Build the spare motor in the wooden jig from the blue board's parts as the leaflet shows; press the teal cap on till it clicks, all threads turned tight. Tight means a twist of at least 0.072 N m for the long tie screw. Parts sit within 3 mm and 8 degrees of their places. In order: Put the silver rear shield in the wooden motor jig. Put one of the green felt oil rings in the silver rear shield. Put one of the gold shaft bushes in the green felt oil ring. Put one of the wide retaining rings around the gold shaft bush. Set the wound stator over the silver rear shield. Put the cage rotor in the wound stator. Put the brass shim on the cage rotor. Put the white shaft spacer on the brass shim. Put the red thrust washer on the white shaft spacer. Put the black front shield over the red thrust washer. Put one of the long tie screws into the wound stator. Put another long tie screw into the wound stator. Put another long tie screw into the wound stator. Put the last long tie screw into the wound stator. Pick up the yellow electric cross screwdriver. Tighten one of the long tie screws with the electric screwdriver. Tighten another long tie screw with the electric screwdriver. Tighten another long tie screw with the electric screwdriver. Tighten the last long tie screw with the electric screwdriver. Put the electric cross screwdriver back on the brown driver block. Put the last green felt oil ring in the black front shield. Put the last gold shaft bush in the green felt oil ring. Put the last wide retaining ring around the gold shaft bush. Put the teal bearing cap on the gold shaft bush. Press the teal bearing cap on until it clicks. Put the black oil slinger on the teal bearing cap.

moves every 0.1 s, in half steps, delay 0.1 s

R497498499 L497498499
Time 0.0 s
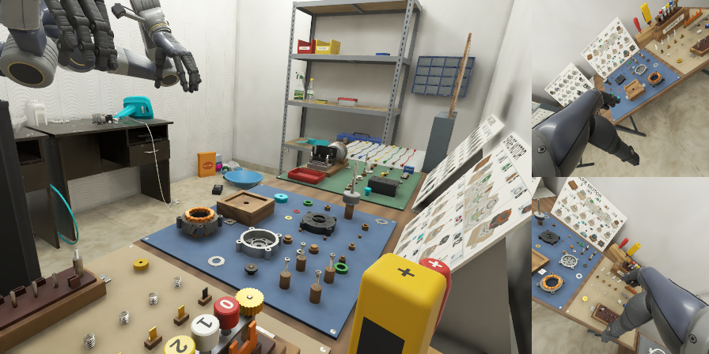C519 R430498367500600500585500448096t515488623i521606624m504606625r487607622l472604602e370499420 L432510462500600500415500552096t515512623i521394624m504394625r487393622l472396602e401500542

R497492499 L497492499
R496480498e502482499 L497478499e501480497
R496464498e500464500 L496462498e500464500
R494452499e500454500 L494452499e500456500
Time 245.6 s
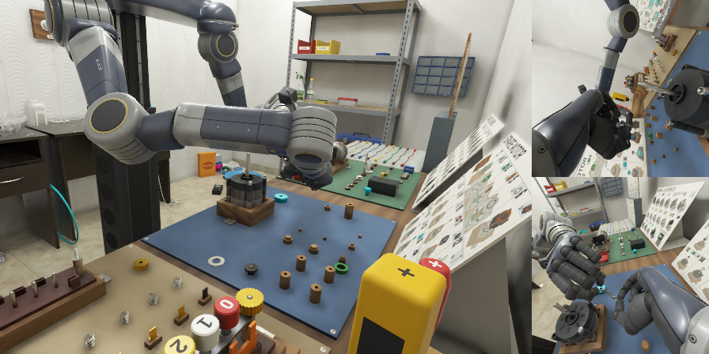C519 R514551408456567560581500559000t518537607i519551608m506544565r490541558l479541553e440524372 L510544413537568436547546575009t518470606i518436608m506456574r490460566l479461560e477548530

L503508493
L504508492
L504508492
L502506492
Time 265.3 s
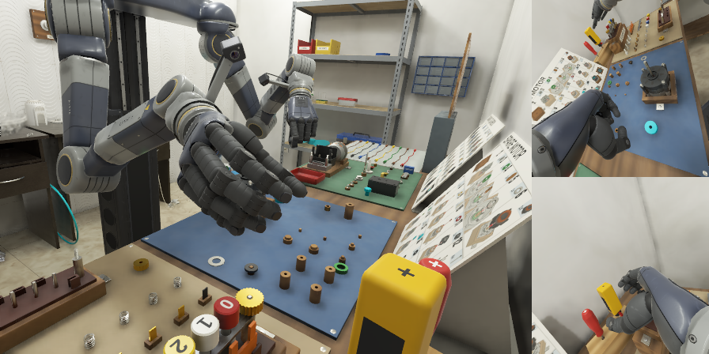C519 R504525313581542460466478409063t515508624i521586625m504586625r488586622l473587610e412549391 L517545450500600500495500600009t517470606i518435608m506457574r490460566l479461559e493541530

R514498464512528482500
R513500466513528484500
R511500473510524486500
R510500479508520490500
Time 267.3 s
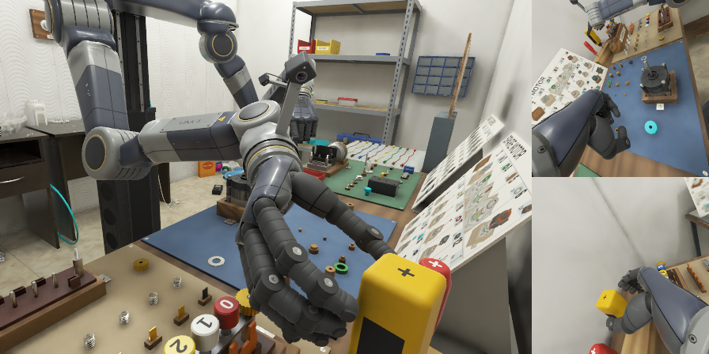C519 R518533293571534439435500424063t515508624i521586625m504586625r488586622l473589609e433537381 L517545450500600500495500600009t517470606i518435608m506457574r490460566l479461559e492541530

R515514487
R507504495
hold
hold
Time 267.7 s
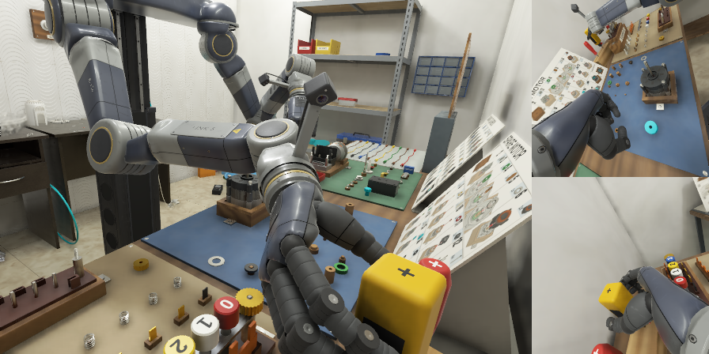C519 R522537290572534440436500423063t515508624i521586625m504586625r488586622l472589609e436534379 L517545450500600500495500600009t517470606i518435608m506457574r490460566l479461559e492541530

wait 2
Rt500506500i500495500m500495500r500495500l500496500
hold
Rt500505500i500495500m500495500r500495500l500496500
Rt500504500i500495500m500495500r500495500l500496500
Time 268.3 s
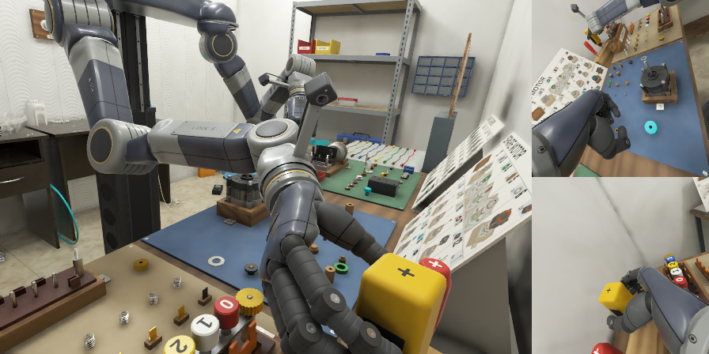C519 R522537290572534440436500423055t515512624i521582625m504582625r488582622l473585609e436534379 L517545450500600500495500600009t517470606i518435608m506457574r490460566l479461559e492541530

Rt500504500i500495500m500495500r500495500l500496500
Rt500504500i500495500m500495500r500495500l500496500
Rt500504500i500495500m500495500r500495500l500496500
Rt500504500i500495500m500495500r500494500l500496500
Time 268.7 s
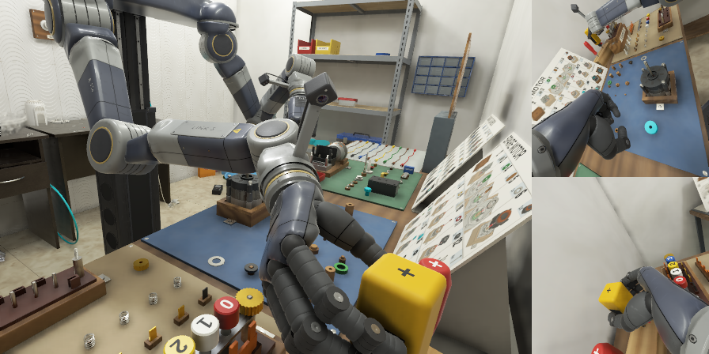C519 R522537290572534440436500423044t515517624i521576625m504576625r488576622l473581609e436534379 L517545450500600500495500600009t517470606i518435608m506457574r490460566l479461559e492541530

Rt500504500i500495500m500495500r500494500l500496500
Rt500506499i500497499m500498499l500493500
Rt502522495i500491498m500496498r500497499l500494500
R498500501t503536489i500484496m500492497r500495498
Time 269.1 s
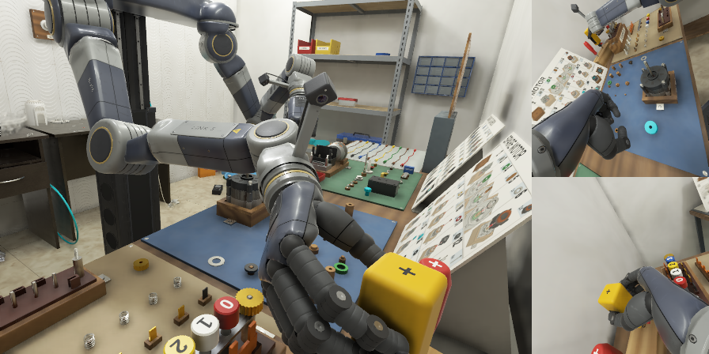C519 R522537290572534440436500423039t515518625i521572625m504572626r488571622l472574609e436534379 L517545450500600500495500600009t517470606i518435608m506457574r490460566l479461559e492541530

Rt504539486i500481495m500490497r500494498 L497496502500496500500
Rt504538486i499479494m500488497l500498500 L494492502500492500500
R498494501i499478494l500497500 L487488502500488500500
R498488501t503538486 L478488503500482500500
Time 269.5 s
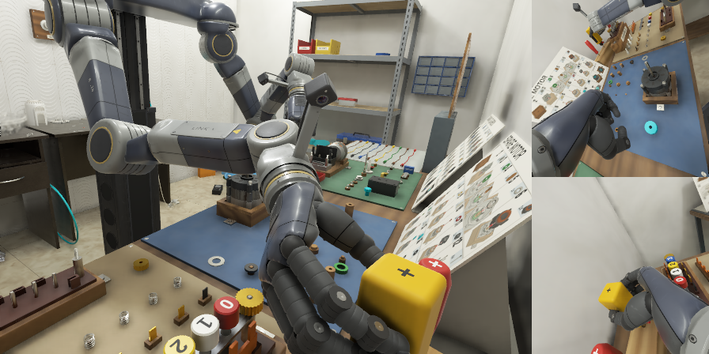C519 R522537290572534440436499423036t516521624i521572625m504572625r488572622l472571609e436534379 L516544450500600500492500600009t517470606i518435608m506457574r490460566l479461559e492541530

R498478501 L469490504500476500500
R499464503 L463494506500470500500
R498450504e505486489 L457496508500468500500
R498432504e507482485 L454498508500468500500
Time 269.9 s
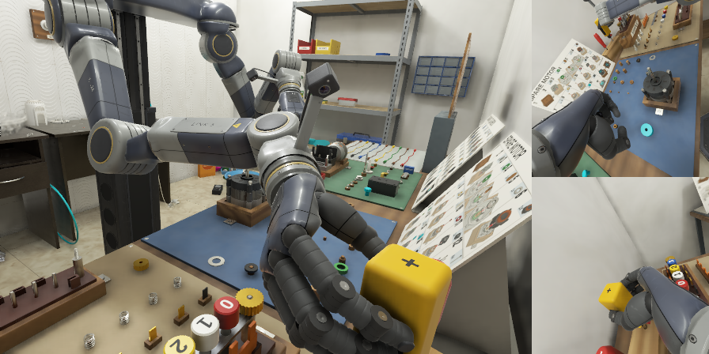C519 R522534290572535440436499423036t515521624i520572625m503572625r487572622l472570610e436533379 L510542450500600500475500597009t517470606i518435608m506457574r490460566l479461559e488544528

R497416502 L456502506500466500500
R498402501502500499500 L456506506502466499500e463520485
R499394503m501488496l501497499 L459510507502468499500e460518484
R498390504 L461512507500470500500e450520484
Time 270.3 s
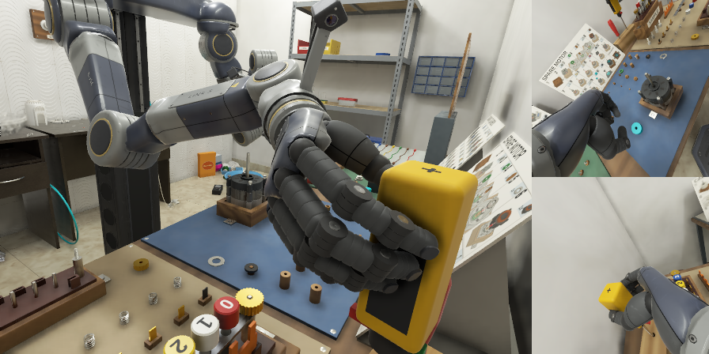C519 R522517290572535440436500423036t515521624i520572625m503572625r487571622l472569610e439529376 L501543451500600500451500587009t517470606i518435608m506457574r490460566l479461559e479549525

R492406520499490498500 L467514508500474500500e446518486
R484436550499474498500 L475516505500478500500e451512493
R474466574500466500500 L483514504500484500500e468504500
R470480584498464501500 L490510502500490500500e488498508
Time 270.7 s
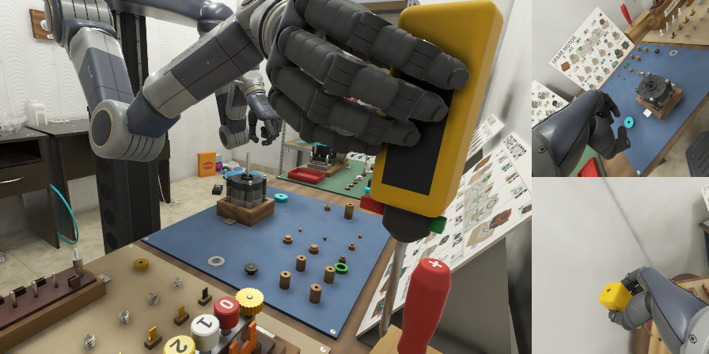C519 R521498295577534447443501418036t516521624i520572625m504572625r487571622l472568609e440526373 L494546452499600500435500576009t517470606i518435608m506457574r490460566l479461559e467552522

R473490587498462501500 L495508503502494499500e500496510
R476496588500462500500 Le501498504
R476498588500462500500
R473500587500462500500 L498500501
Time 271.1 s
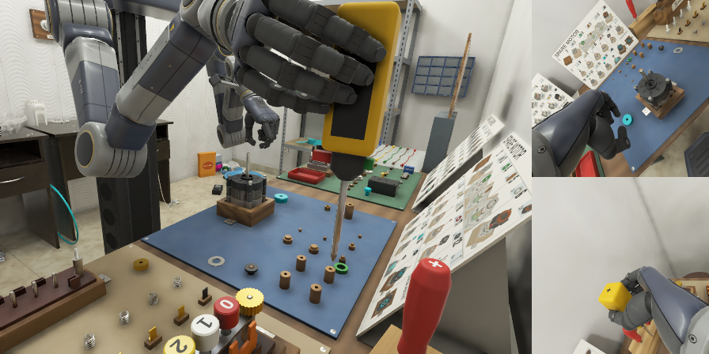C519 R516496314589535469467500405036t516521624i520572625m504572625r487571622l472568609e430536378 L493547452500600500431500572009t517470606i518435608m506457574r490460566l479461559e466552524

R473502587500462500500t501539485l500499500
R476502588500460500500
R476504588502460499500e460524516
R476506588502462499500e461522517
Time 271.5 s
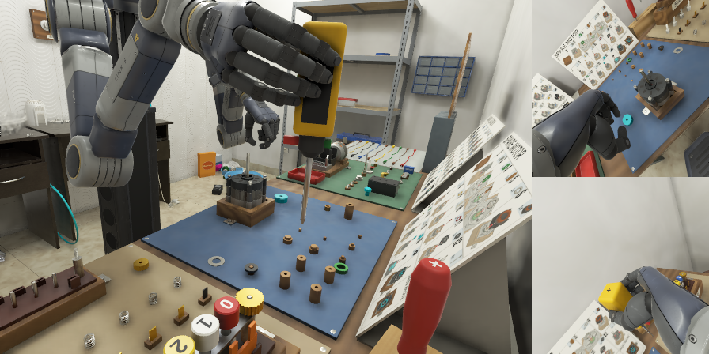C519 R511496334594535496496500400036t515521624i520572625m504572625r487571622l472568609e422543383 L493547452500600501431499572009t517470606i518435608m506457574r490460566l479461559e466552524

R477506586500462500500
R477506586500462500500
R477508586500462500500
R477510586500462500500
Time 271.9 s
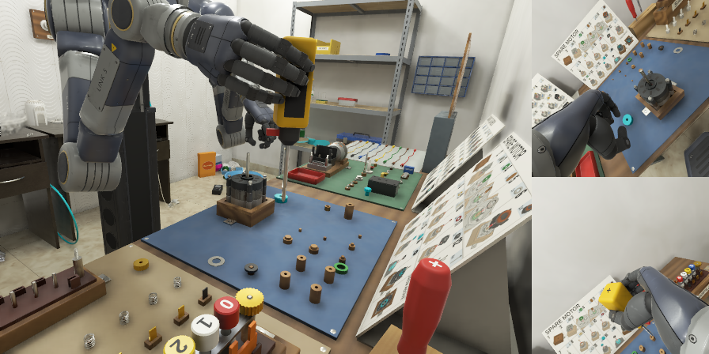C519 R506497353591534522523500403036t515521624i520572625m504572625r487571622l472568609e414547387 L493547452500600501431499572009t517470606i518435608m506457574r490460566l479461559e466552523

R477510586503462501500
R478510588503460501500
R479512585500460500500
R479512585500462500500
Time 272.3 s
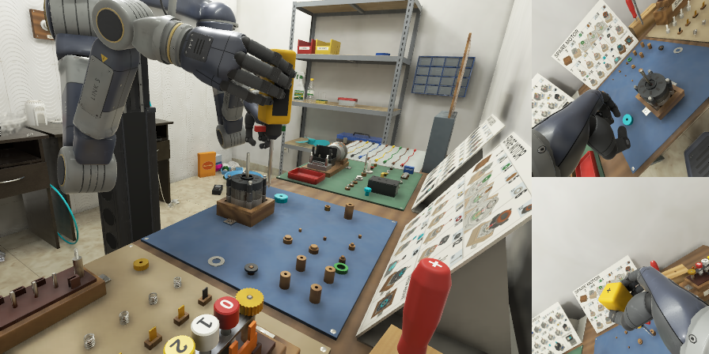C519 R501500373581534547550500413036t515521624i520572625m504572625r487571622l472568609e410550393 L493547452500600501431499572009t517470606i518435608m506457574r490460566l479461559e466552523

R478514588501462502500
R480514587501462502500
R480516584502462499500
R481518581502464499500
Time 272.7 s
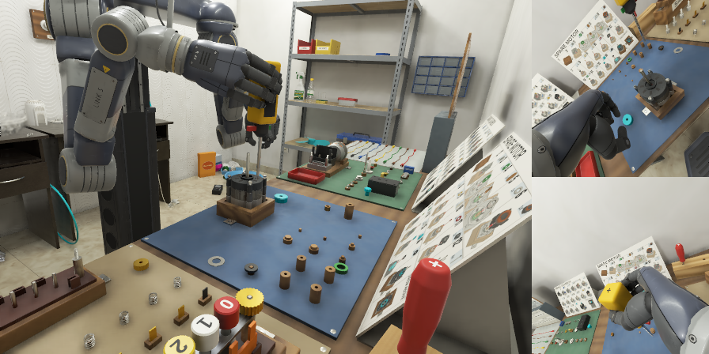C519 R496503393565535568572500431036t515521624i520572625m504572625r487571622l472568609e407552398 L493547452500600501431499572009t517470606i518435608m506457574r490460566l479461559e466552523

R484516575500468500500
R486516564500472500500
R489516544500478500500
R493516525500486500500
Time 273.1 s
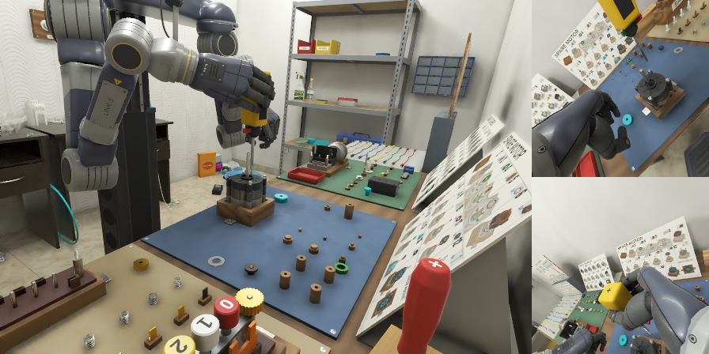C519 R492507409547534582587500450036t515521624i520572625m504572625r487571622l472568609e405553404 L493547452500600501431499572009t517470606i518435608m506457574r490460566l479461559e466552523

R495512511
R498506504500498500500
hold
hold
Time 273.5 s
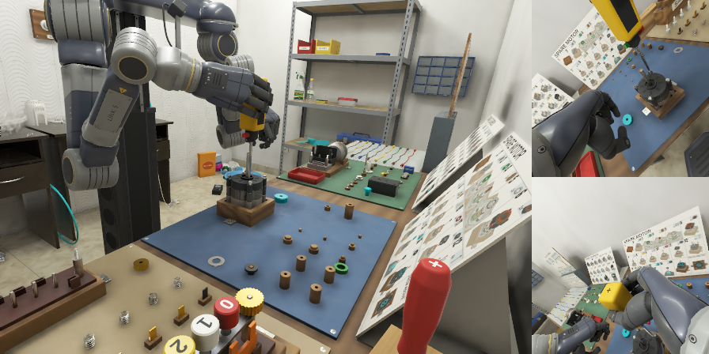C519 R491510413541534585590500456036t515521624i520572625m504572625r487571622l472568609e403554407 L493547452500600501431499572009t517470606i518435608m506457574r490460566l479461559e466552523

hold
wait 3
Rt500539485r501494499l501499500
hold
hold
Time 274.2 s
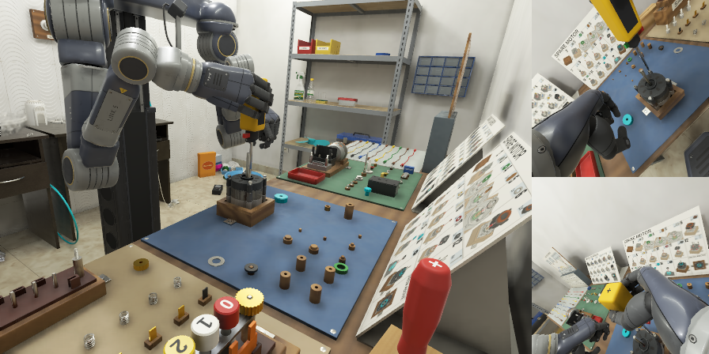C519 R491510413541534585590500456036t514521624i520572625m504572625r487572622l472569609e404554406 L493547452500600501431499572009t517470606i518435608m506457574r490460566l479461559e466552523

R497498499
R501498497
R502500496
R501500497
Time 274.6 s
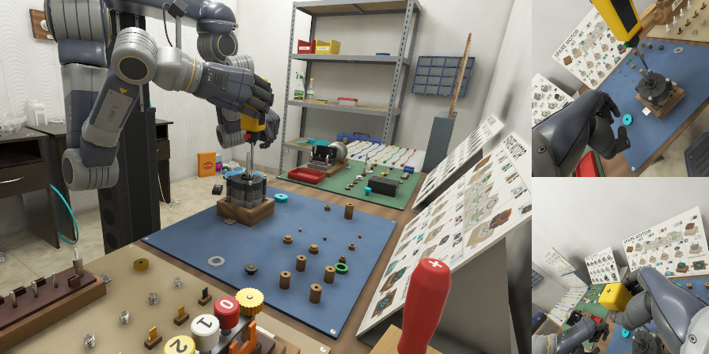C519 R491510412541534585590500456036t514521624i520572625m504572625r488572622l472569609e404554406 L493547452500600501431499572009t517470606i518435608m506457574r490460566l479461559e466552523

hold
R498498501
R498498501
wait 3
R498498501
Rt503539485l501499500
hold
hold
R494500502
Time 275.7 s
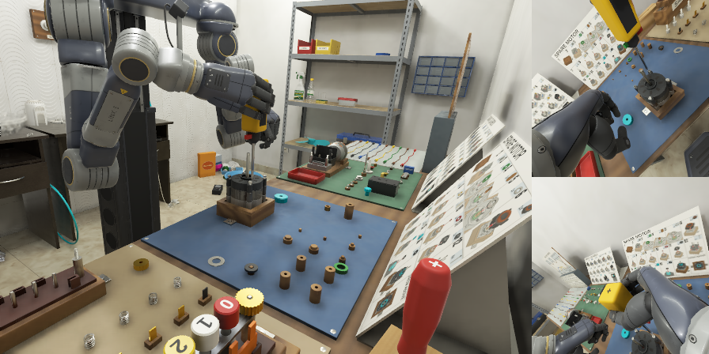C519 R492510412541534585590500456036t514521624i520572625m504572625r488572622l472569609e404554406 L493547452500600501431499572009t517470606i518435608m506457574r490460566l479461559e466552523

R492500503
R494502502
R497506502
R498508501
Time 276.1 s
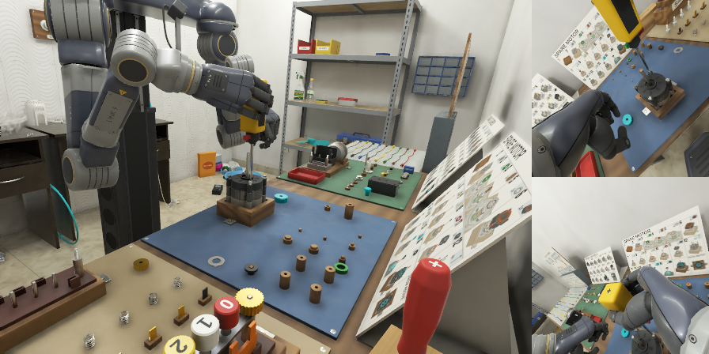C519 R491511412541534585590500456036t514521624i520572625m504572625r488572622l472569609e403554407 L493547452500600501431499572009t517470606i518435608m506457574r490460566l479461559e466552523

R498506501
hold
hold
R498502501
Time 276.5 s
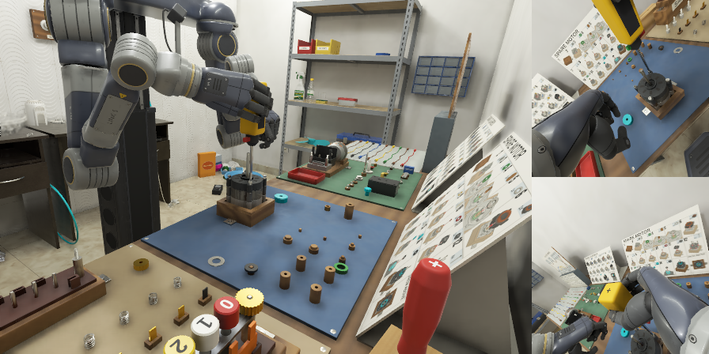C519 R491512412541534585590499456036t515521624i521572625m504572625r488572622l473569609e403554408 L493547452500600500431500572009t517470606i518435608m506457574r490460566l479461559e466552523

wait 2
R498504501
R498506501
R498508501l499499500
R498508501499500503500
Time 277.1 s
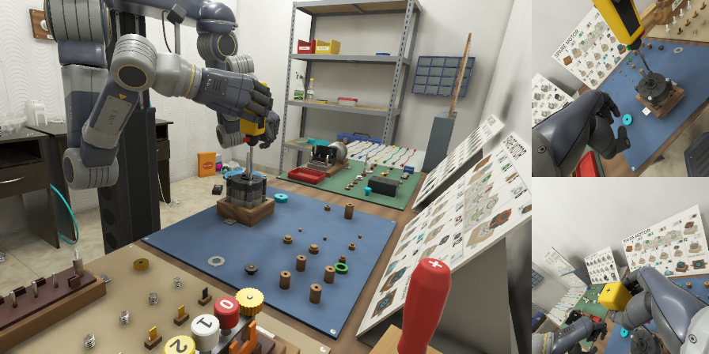C519 R491512412541534585590499456036t516521624i521572625m504572625r488572622l473569609e402554409 L493547452500600501431500572009t517470606i518435608m506457574r490460566l479461559e466552523

R498508501
hold
R498508501
hold
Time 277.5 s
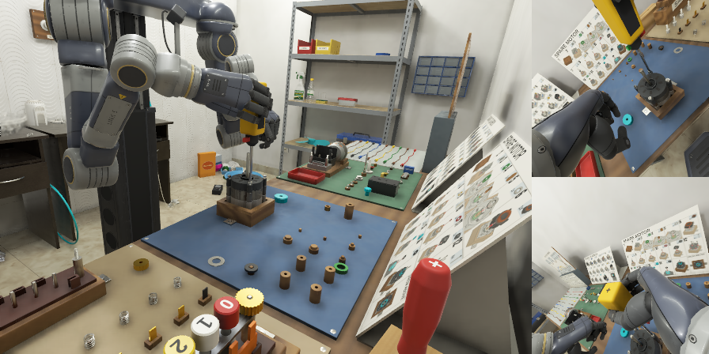C519 R491512412542534584590499456036t516521624i521572625m504572625r488571622l472569609e402554409 L493547452500600501431500572009t517470606i518435608m506457574r490460566l479461559e466552523

hold
hold
hold
R498508501
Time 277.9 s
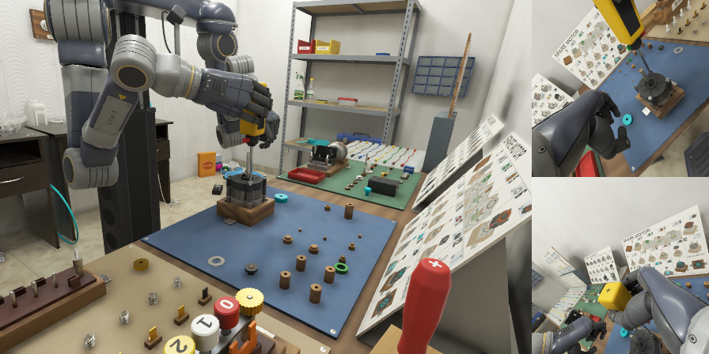C519 R491512412542534584590499456036t516521624i521572625m504572625r488571622l472569609e402554409 L493547452500600501431499572009t517470606i518435608m506457574r490460566l479461559e466552523

Rt500539485l501498500
hold
R499508503
hold
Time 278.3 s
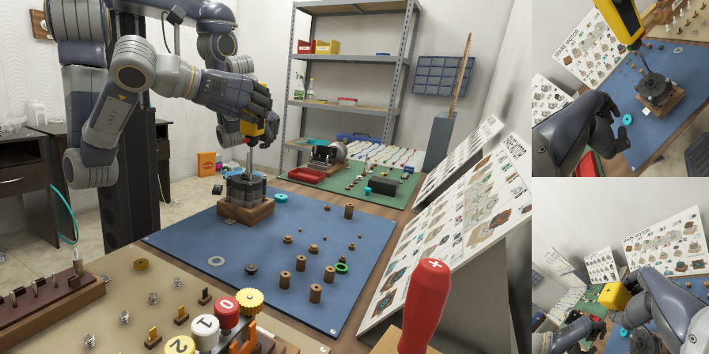C519 R491513412542534584590499456036t516521624i521572625m504572625r488572622l473568609e402554409 L493547452500600500431500572009t517470606i518435608m506457574r490460566l479461559e466552523

hold
R498508501
hold
hold
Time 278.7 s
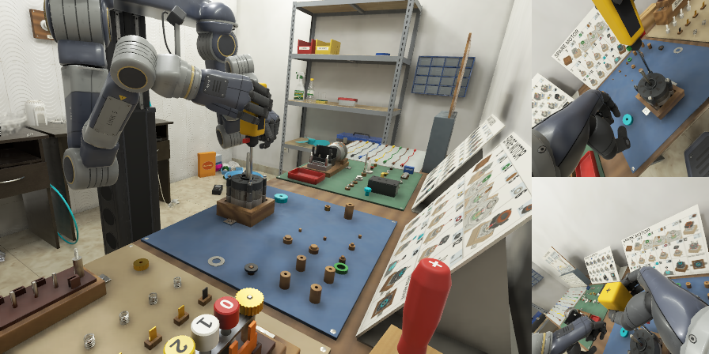C519 R491513412541534584590499456036t516521624i521572625m504572625r488571622l473568609e402554409 L493547452500600500431500572009t517470606i518435608m506457574r490460566l479461559e466552523

R498508501
hold
hold
R499508503
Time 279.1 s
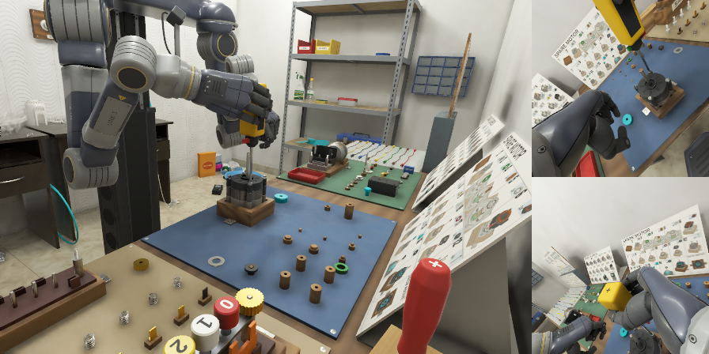C519 R491513412541534584590499456036t516521624i521572625m504572625r488571622l473568609e402554409 L493547452500600501431500572009t517470606i518435608m506457574r490460566l479461559e466552523

hold
R498508501
hold
R498510501
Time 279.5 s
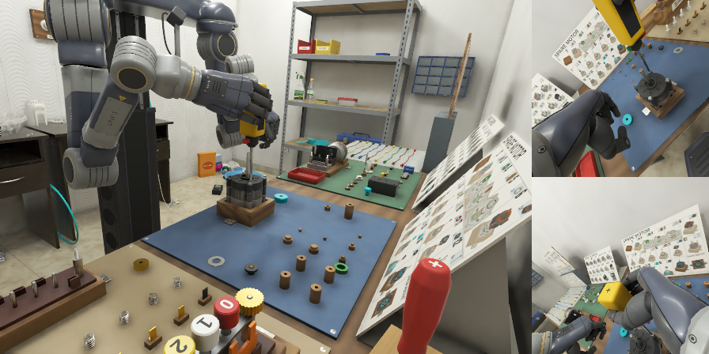C519 R491513412542534584590499456036t516521624i521572625m504572625r488571622l473568609e402554410 L493547452500600500431500572009t517470606i518435608m506457574r490460566l479461559e466552523

hold
hold
hold
hold
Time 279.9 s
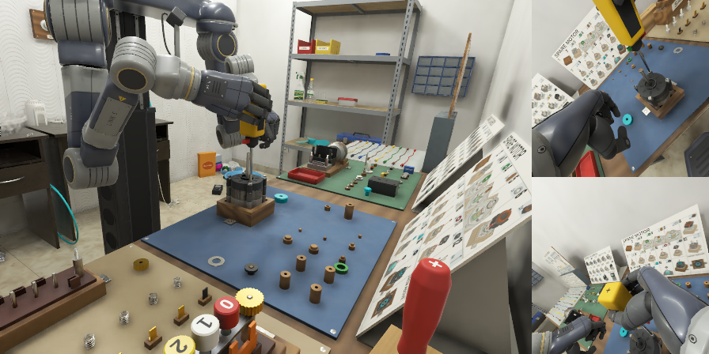C519 R491513412542534584590499456036t516521624i521572625m504572625r488571622l473568609e402554410 L493547452500600500431500572009t517470606i518435608m506457574r490460566l479461559e466552523

hold
hold
R499508503t499539485r500493498l500499500
hold
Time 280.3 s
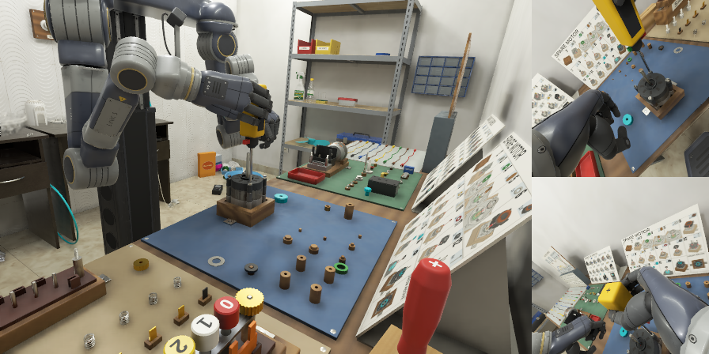C519 R491513412541534584590499456036t516521624i521572625m504572625r488572622l473568609e402554410 L493547452500600501431499572009t517470606i518435608m506457574r490460566l479461559e466552523

hold
hold
hold
hold
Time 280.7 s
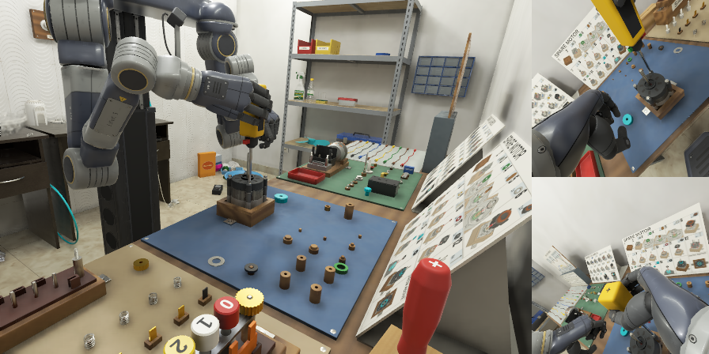C519 R491513412540534585590499457036t515521624i521572625m504572625r488572622l473569609e402554410 L493547453500600500431500572009t517470606i518435608m506457574r490460566l479461559e466552523

hold
hold
hold
hold
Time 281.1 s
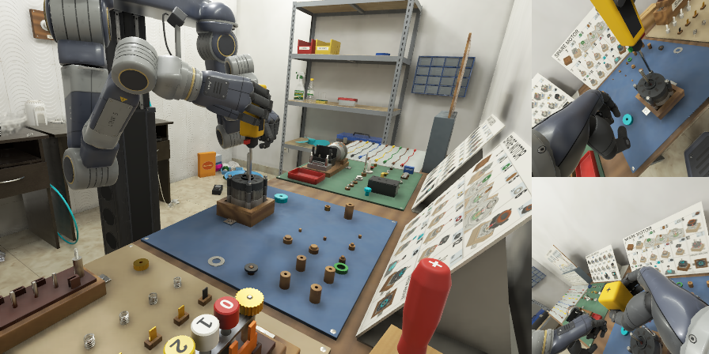C519 R491513412539534586591499458036t515522624i521572626m504573626r488573622l473570610e402554409 L493547453500600500431500572009t517470606i518435608m506457574r490460566l479461559e466552523

R498506497
R496504498499502503500
R498504497498490501500
R501504497498476501500
R502504496499468503500e521488442
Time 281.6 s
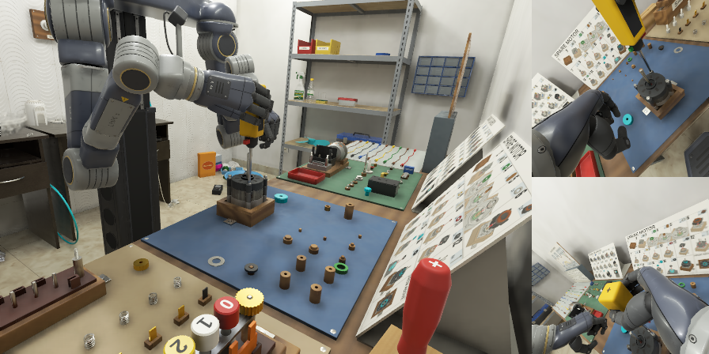C519 R490513412533534588594499465036t515522624i521572626m504572626r488572622l472570609e403554407 L493547453500600500431500572009t517470606i518435608m506457574r490460566l479461559e466552523

R502504499501466502500
R500502500500478500500
R499500503
R498498504
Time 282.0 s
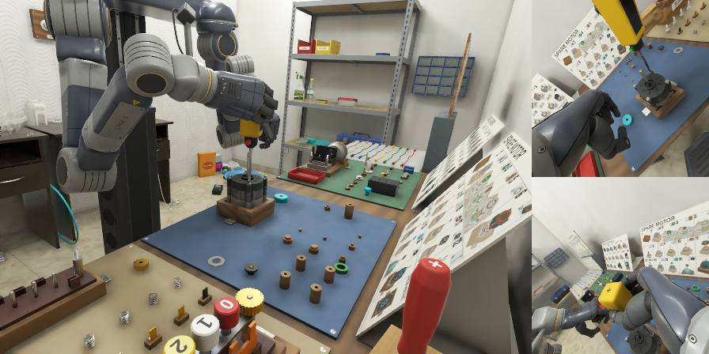C519 R490513412516534593599500483036t515521624i521572626m504572625r488572622l472569609e408551396 L493547452500600501431499572009t517470606i518435608m506457574r490460566l479461559e466552523

R497494502
R498492501
R498490501
R498492501
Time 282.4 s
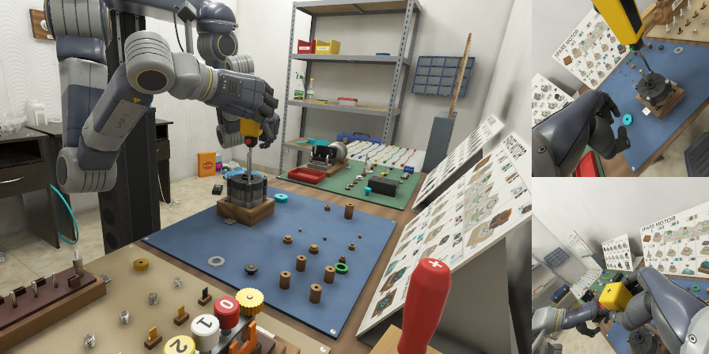C519 R490512412516534593599500483036t514521624i520572626m504572625r487572622l472569610e408551396 L493547452500600501431499572009t517470606i518435608m506457574r490460566l479461559e466552523

Rt502538485r501493498l502498500
hold
hold
R499488503500504500500
R501480509500508500500
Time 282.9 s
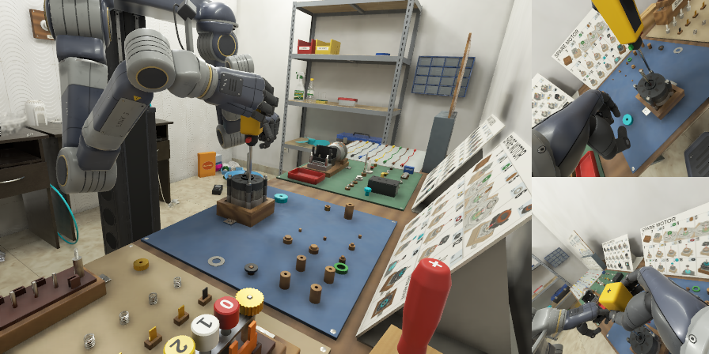C519 R490512412516534593599500483036t514521624i520572626m504572625r488572622l472569610e408551395 L493547452500600501431499572009t517470606i518435608m506457574r490460566l479461559e466552523

R509478520498512501500
R517480532498516501500
R524486542498522501500
R526492545498524501500
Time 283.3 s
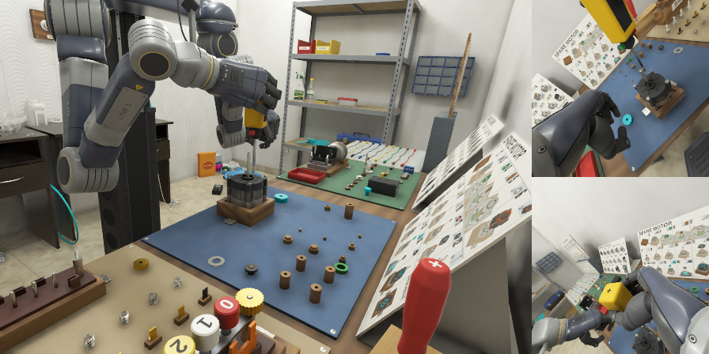C519 R493508415524535591597501474036t514521624i520572626m504572625r488572622l472569610e409551395 L493547452500600501431499572009t517470606i518435608m506457574r490460566l479461559e466552523

R523500540500522500500t503538486l501499499
R517506532499518498500
R509510520499512498500
R501508509500506500500
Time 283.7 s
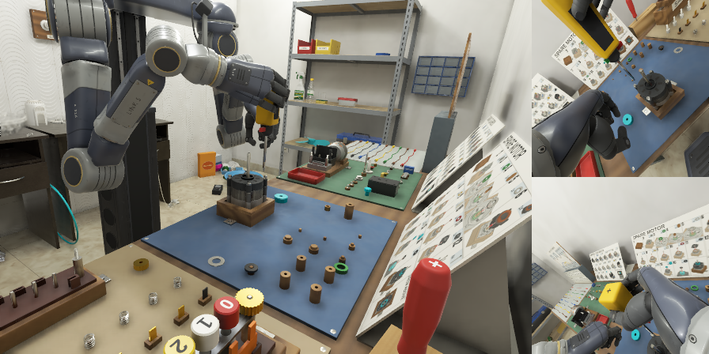C519 R499508424538536585591501459036t514521624i520572626m504572625r488572622l472570609e408552401 L493547452500600501431499572009t517470606i518435608m506457574r490460566l479461559e466552523

R498506504
R498500501500502500500
R497498499
hold
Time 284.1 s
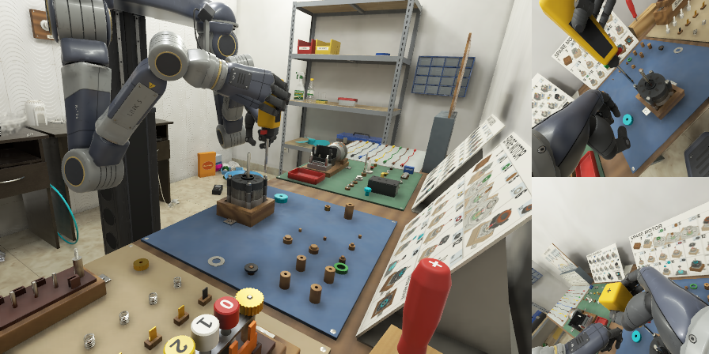C519 R500510425540536584590501456036t514521624i520572626m504572625r488572622l472570609e407553403 L493547452500600501431499572009t517470606i518435608m506457574r490460566l479461559e466552523

hold
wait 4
R499500503t504538485
R502504503
R501506502
